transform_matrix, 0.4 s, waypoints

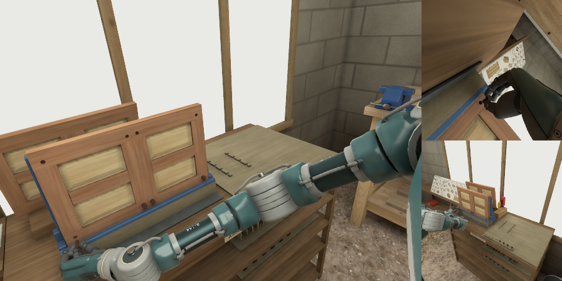R 723 139 85, 94 -33 0, 31 89 -34, 4, tips 15 37 124, 24 58 126, 6 55 124, -10 43 56, -22 42 51. Base. Camera 174 297 567, 53 -73 -43, -83 -55 -8
matrix: -0.117 0.313 0.943 0.723 -0.317 0.888 -0.334 0.139 -0.941 -0.337 -0.005 0.085; gripper: 0.004; thumb: 0.015 0.037 0.124; index: 0.024 0.058 0.126; middle: 0.006 0.055 0.124; ring: -0.010 0.043 0.056; little: -0.022 0.042 0.051
base: 0.000 0.000 0.000

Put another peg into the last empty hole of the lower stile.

matrix: -0.117 0.312 0.943 0.730 -0.316 0.888 -0.334 0.134 -0.941 -0.337 -0.005 0.084; gripper: 0.000; thumb: 0.018 0.050 0.120; index: 0.022 0.048 0.122; middle: 0.006 0.052 0.123; ring: -0.010 0.042 0.056; little: -0.021 0.041 0.052
